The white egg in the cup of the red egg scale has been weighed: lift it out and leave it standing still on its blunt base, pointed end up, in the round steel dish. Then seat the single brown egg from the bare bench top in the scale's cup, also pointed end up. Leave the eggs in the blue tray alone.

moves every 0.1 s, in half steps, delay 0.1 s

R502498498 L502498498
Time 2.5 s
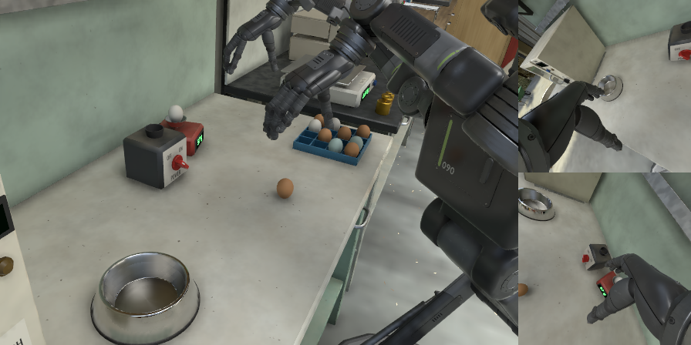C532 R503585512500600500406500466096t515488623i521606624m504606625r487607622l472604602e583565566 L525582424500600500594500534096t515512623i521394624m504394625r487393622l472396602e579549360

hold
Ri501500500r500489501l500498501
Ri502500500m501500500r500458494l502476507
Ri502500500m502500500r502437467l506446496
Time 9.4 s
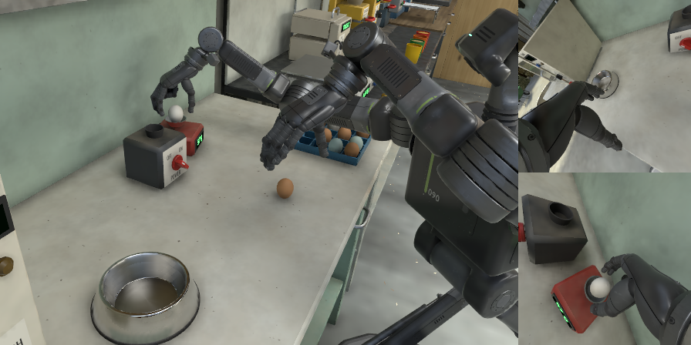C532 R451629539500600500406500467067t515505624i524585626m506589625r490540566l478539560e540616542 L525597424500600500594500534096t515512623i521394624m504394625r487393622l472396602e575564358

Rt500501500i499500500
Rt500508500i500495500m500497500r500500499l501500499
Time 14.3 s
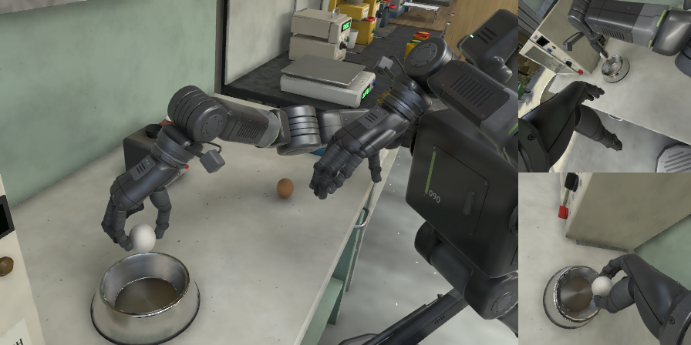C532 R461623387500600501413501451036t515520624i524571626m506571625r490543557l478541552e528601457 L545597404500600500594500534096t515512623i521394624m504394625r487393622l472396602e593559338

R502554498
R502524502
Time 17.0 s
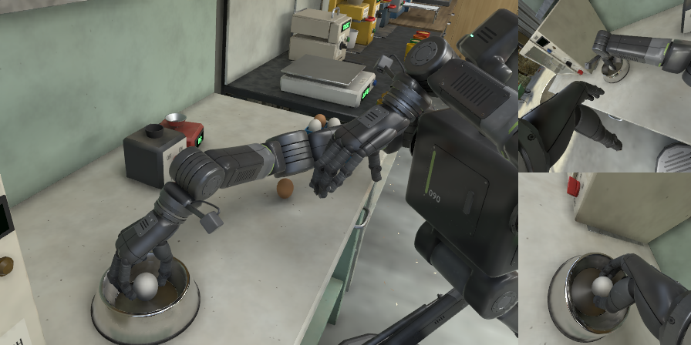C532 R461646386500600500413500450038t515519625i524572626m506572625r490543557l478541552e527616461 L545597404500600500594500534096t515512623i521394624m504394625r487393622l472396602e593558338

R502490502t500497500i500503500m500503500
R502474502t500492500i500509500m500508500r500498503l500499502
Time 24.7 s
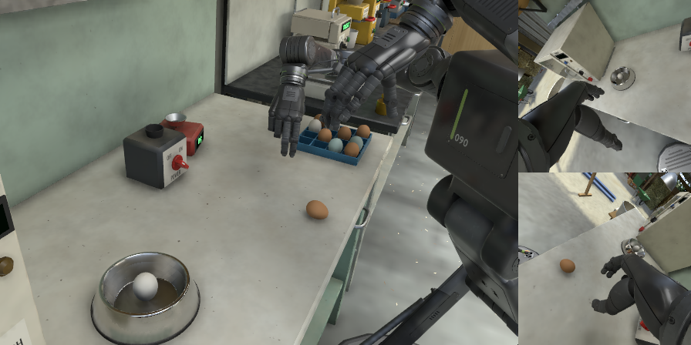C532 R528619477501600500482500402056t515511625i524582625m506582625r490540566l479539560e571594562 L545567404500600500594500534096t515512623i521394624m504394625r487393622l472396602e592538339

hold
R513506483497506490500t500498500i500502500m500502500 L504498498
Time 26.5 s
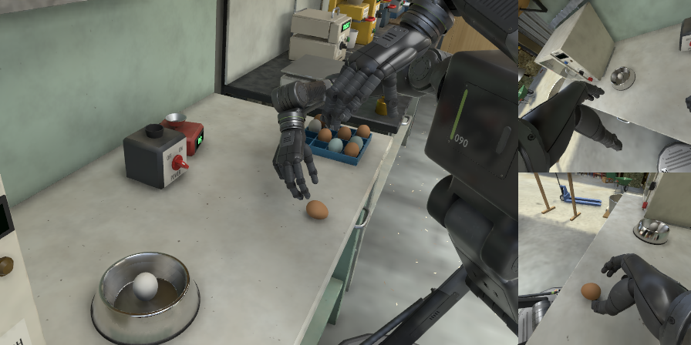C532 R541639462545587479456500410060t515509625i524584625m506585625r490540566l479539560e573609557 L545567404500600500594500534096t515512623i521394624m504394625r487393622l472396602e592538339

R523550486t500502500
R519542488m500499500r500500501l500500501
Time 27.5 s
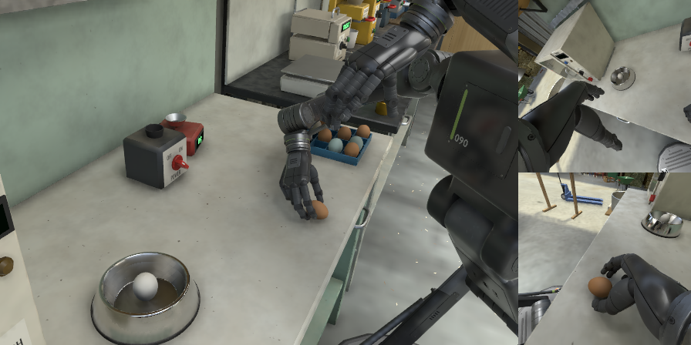C532 R546650459545587479457500410055t515512625i524582625m506582625r490541566l479539560e576614556 L545567404500600500594500534096t515512623i521394624m504394625r487393622l472396602e592538339

Rt500504500i500495500m500495500
Rt500504500i500495500m500495500
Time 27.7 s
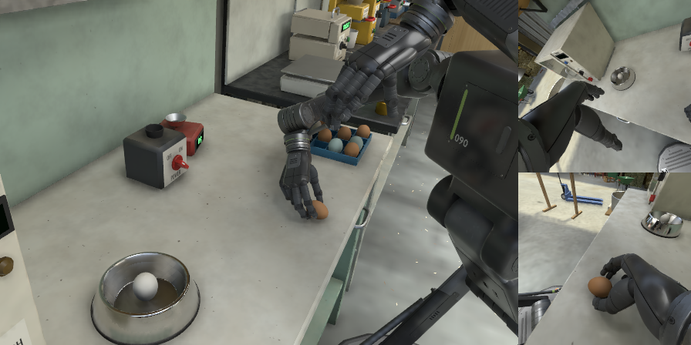C532 R545650459545587479457500410047t515515625i524577625m506578625r490541566l479539560e576614556 L545567404500600500594500534096t515512623i521394624m504394625r487393622l472396602e592538339

Rt500504500m500495500
Rt499504500i500496500m500495500
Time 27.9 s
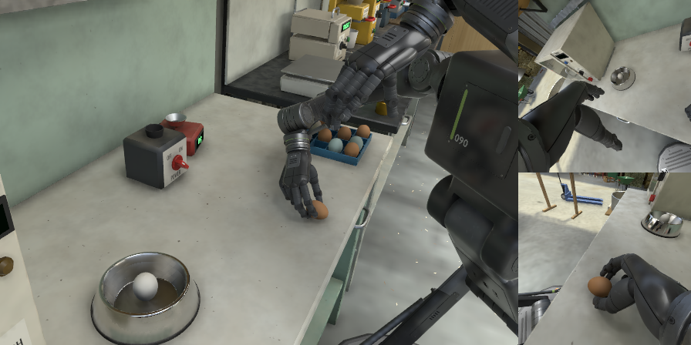C532 R545650460545587479457500410042t516517625i524574625m506575625r490541566l479539560e576614556 L545567404500600500594500534096t515512623i521394624m504394625r487393622l472396602e592538339

Rt499505500i500496500m500495500
Rt500505500i500496500m500495500
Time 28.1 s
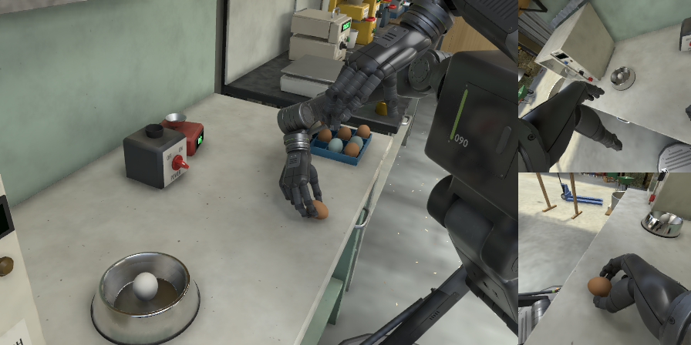C532 R545650460545587479457500410038t515519625i524573625m506572625r490541566l479539560e576614556 L545567404500600500594500534096t515512623i521394624m504394625r487393622l472396602e592538339

Rt500503499i499500500m500499499
Rt501507499i499499500m500498499r500500498l500500498
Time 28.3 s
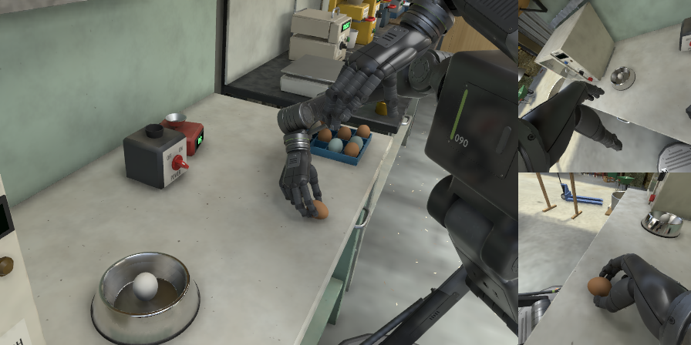C532 R545650460545587479457500410037t515519625i524572625m506571626r490541566l479539560e576614556 L545567404500600500594500534096t515512623i521394624m504394625r487393622l472396602e592538339

R502488498t501508499i500498500r500500497
R502468498i500496499m500496499r500500497l501500497
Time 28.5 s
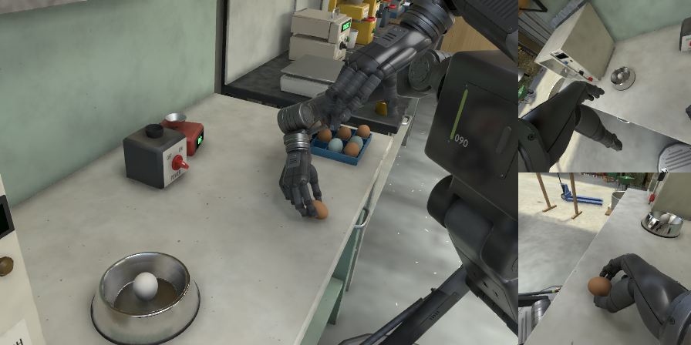C532 R545650460545587479457500410037t515520625i523572625m506571625r490541565l478539559e576614556 L545567404500600500594500534096t515512623i521394624m504394625r487393622l472396602e592538339

R498440502500500502500t500508499i500495499m500495499r500500497
R493418507502502506500m500494499r500500497l501501498
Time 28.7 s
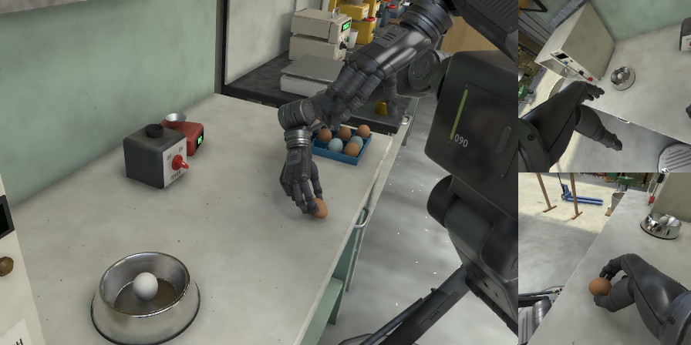C532 R545646459545587479457500410034t515522625i524571625m506571625r490540563l479539557e576613556 L545567404500600500594500534096t515512623i521394624m504394625r487393622l472396602e592538339

R476414520509504511500r500500497l500500498
R451426540516506521500
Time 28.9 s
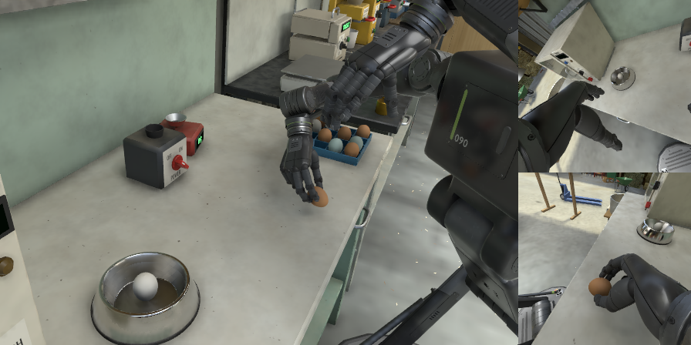C532 R544638461542588479456500410034t515521625i524570625m506571626r490540562l479540556e574610557 L545567404500600500594500534096t515512623i521394624m504394625r487393622l472396602e592538339

R430446558520506526500r500500497l500500498
R419464569523508530500
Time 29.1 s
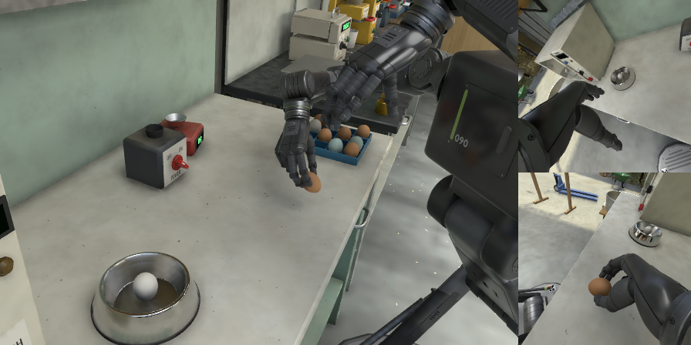C532 R538631466535592484454502411034t515521625i524570625m506571626r490540560l479540555e572605559 L545567404500600500594500534096t515512623i521394624m504394625r487393622l472396602e592538339

R417478571523508530500
R417482571523508530500i500498500r500501499l500501499
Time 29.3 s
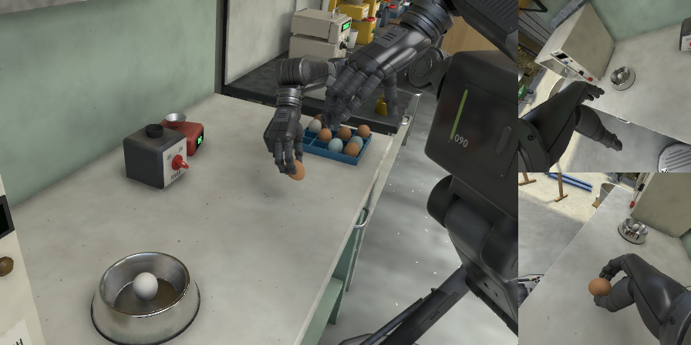C532 R529629473524597491451504413034t515521625i524570625m506571626r490540559l479540554e571599561 L545567404500600500594500534096t515512623i521394624m504394625r487393622l472396602e592538339

R415482571523508530500
R415482571523508530500
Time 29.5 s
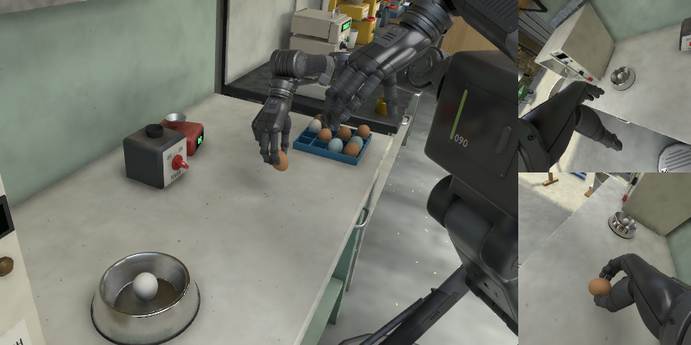C532 R520627481514599498448505415034t515521625i524570625m506571626r490541558l478541553e572596562 L545567404500600500594500534096t515512623i521394624m504394625r487393622l472396602e592538339

R415482571523508530500r499501499l500500499
R415482571523508532500
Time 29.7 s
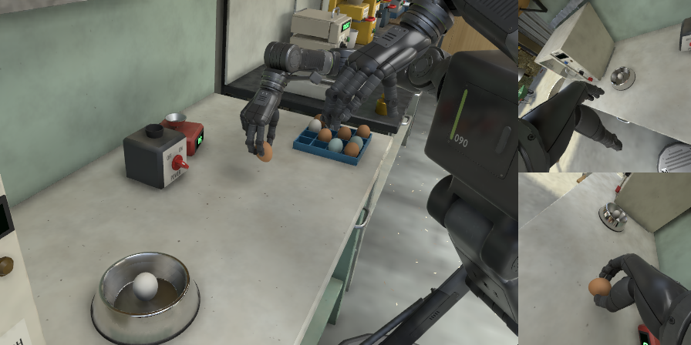C532 R511626489504600505445506417034t515521625i524570625m506571626r490541558l478541553e572593563 L545567404500600500594500534096t515512623i521394624m504394625r487393622l472396602e592538339

R415484571523508532500
R415484571523508532500
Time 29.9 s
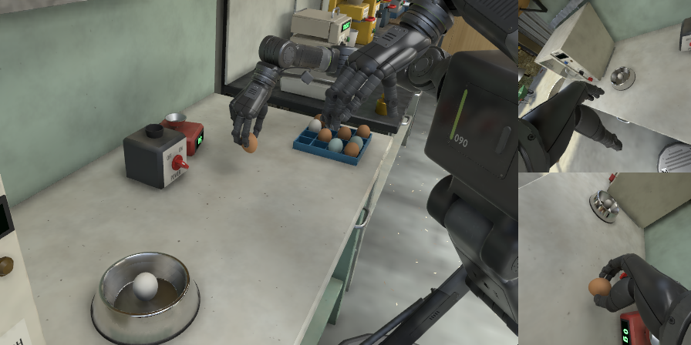C532 R502624496493599512442506419034t515521625i524570625m506571626r490542557l478541552e572592563 L545567404500600500594500534096t515512623i521394624m504394625r487393622l472396602e592538339

R415484571523508530500
R415482569523508530500
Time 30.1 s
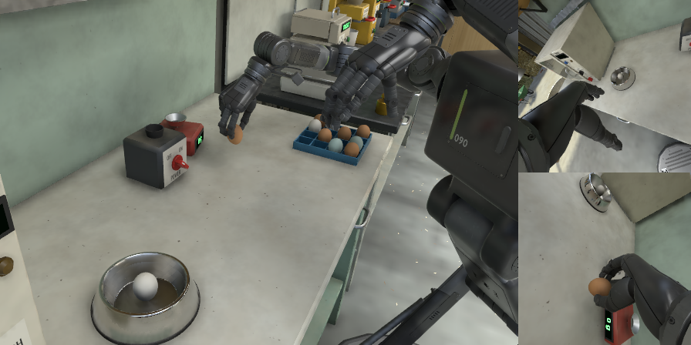C532 R493623504483596520439506421034t515521625i524570625m506571626r489542557l478541552e571591563 L545567404500600500594500534096t515512623i521394624m504394625r487393622l472396602e592538339

R415484569523508532500
R415484569523510532500
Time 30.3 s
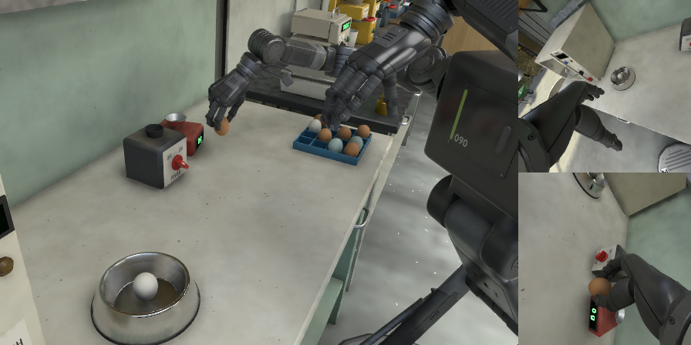C532 R484621511474592528436506423034t515521625i524570625m506571626r489542557l478541552e570591563 L545567404500600500594500534096t515512623i521394624m504394625r487393622l472396602e592538339

R415486571523510532500
R415484569523508532500
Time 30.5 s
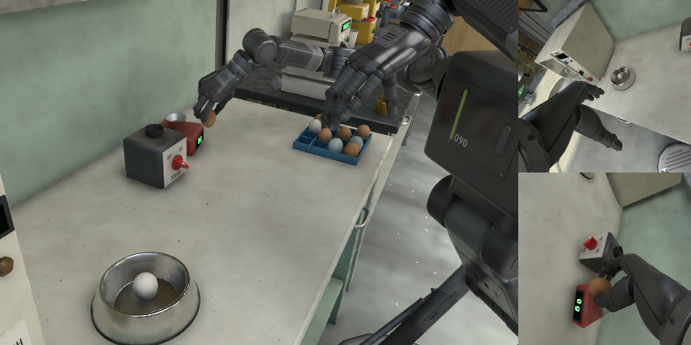C532 R475620519466587536433505426034t515521625i524570625m506571626r489542557l478541552e569592562 L545567404500600500594500534096t515512623i521394624m504394625r487393622l472396602e592538339

R417488567523508530500
R419490567523508530500
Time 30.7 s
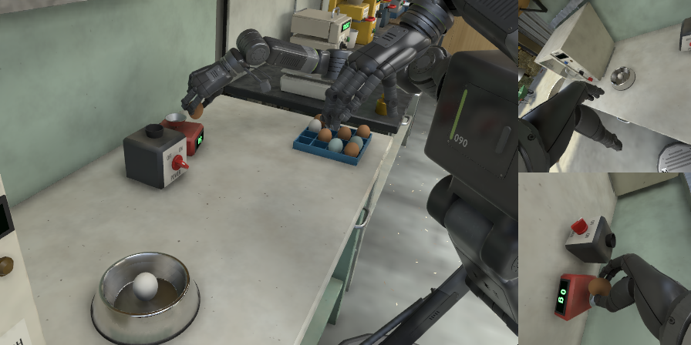C532 R466618527458580544431503428034t515521625i524570625m506571626r489542557l478541552e568594560 L545567404500600500594500534096t515512623i521394624m504394625r487393622l472396602e592538339

R430502556518506525500
R449516540511504517500
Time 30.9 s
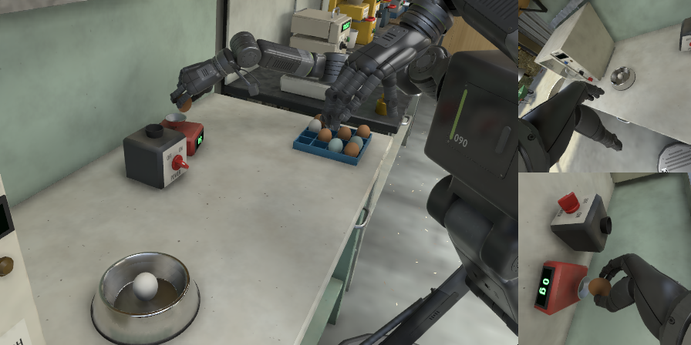C532 R457617534452572551429502430034t515521625i524570625m506571626r489542557l478541552e566596558 L545567404500600500594500534096t515512623i521394624m504394625r487393622l472396602e592538339

R474524520
R491514507502500504500
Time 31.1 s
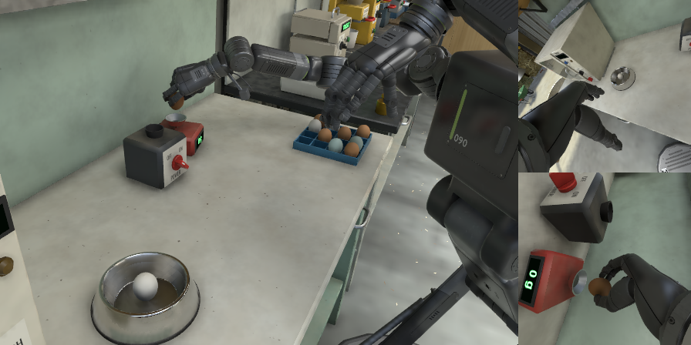C532 R452620538450568553428501431034t515521625i524570625m506571626r489542557l478541552e564598557 L545567404500600500594500534096t515512623i521394624m504394625r487393622l472396602e592538339

hold
hold
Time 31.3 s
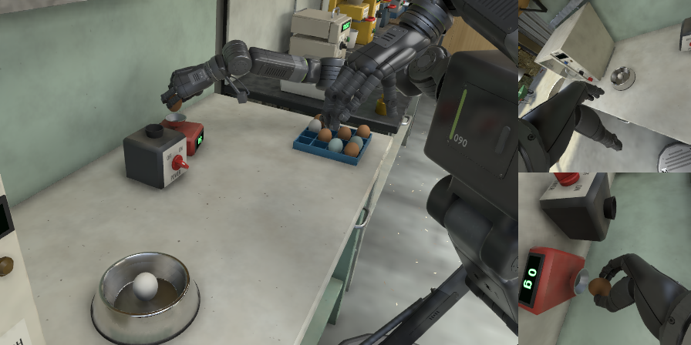C532 R451621539449567554428501431034t515521625i524570625m506571626r489542557l478541552e564599556 L545567404500600500594500534096t515512623i521394624m504394625r487393622l472396602e592538339

hold
hold
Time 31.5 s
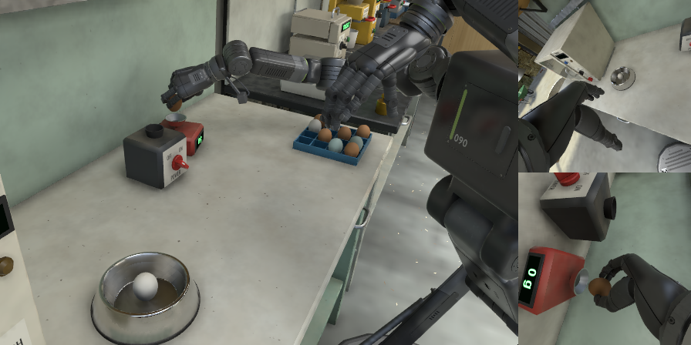C532 R451621538449567554428500431034t515521625i524570625m506571626r489542557l478541552e564599556 L545567404500600500594500534096t515512623i521394624m504394625r487393622l472396602e592538339

hold
R502504498491500489500
R502512498480500478500
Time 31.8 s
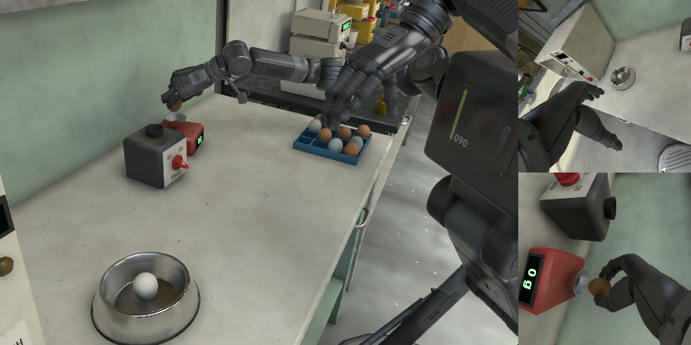C532 R451621538449568554428501431034t515521625i524570625m506571626r489542557l478541552e564599556 L545567404500600500594500534096t515512623i521394624m504394625r487393622l472396602e592538339

R500516498476500472500
R500518496476500474500
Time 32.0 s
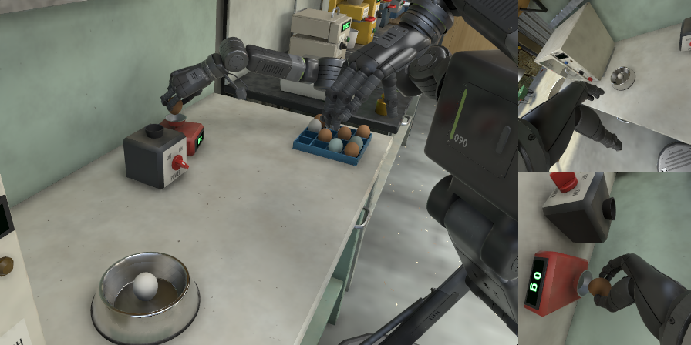C532 R452623538456576548428502431034t515521625i524570625m506571626r489542557l478541552e562599555 L545567404500600500594500534096t515512623i521394624m504394625r487393622l472396602e592538339

R502520498485500483500
R504522498
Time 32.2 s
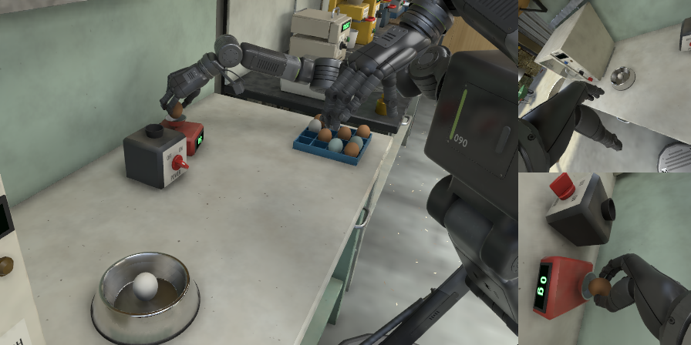C532 R452626538463583541428502431034t515521625i524570625m506571626r489542557l478541552e559599552 L545567404500600500594500534096t515512623i521394624m504394625r487393622l472396602e592538339

hold
R504502498
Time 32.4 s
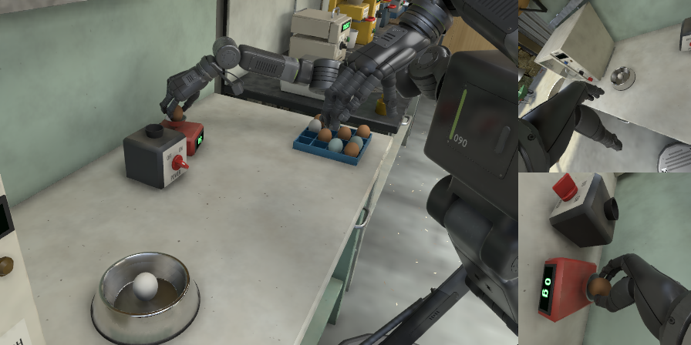C532 R452628538464584541428503431034t515521625i524570625m506571626r489542557l478541552e559600551 L545567404500600500594500534096t515512623i521394624m504394625r487393622l472396602e592538339

hold
hold
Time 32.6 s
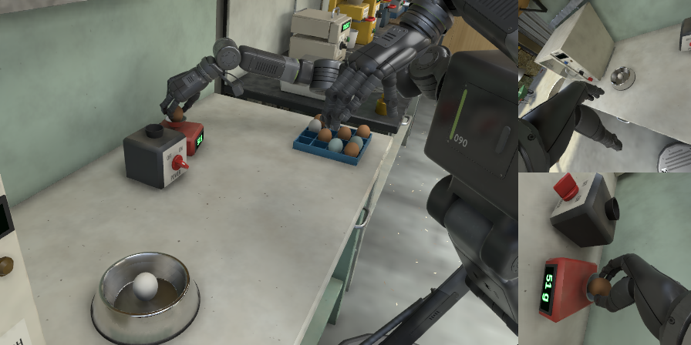C532 R452628538464584541428503431034t515521625i524570625m506571626r489542557l478541552e559600552 L545567404500600500594500534096t515512623i521394624m504394625r487393622l472396602e592538339

R502500500t500506499m500496499
Rt500502500i500499500m500499500
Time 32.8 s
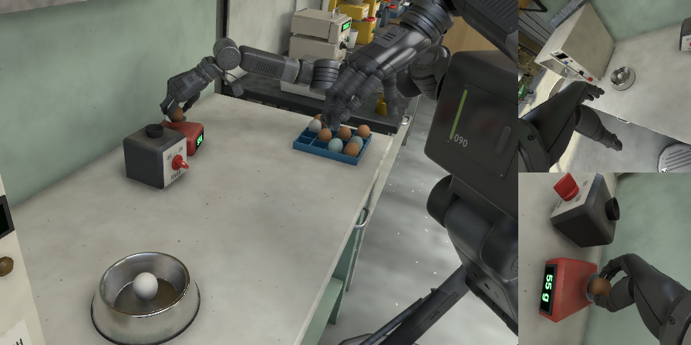C532 R452628538464584541428503431034t515521625i524570625m506571626r489542557l478541552e559600552 L545567404500600500594500534096t515512623i521394624m504394625r487393622l472396602e592538339

R502498498t500499500i500501500m500501500
R502494498t500499500i500502500m500501500
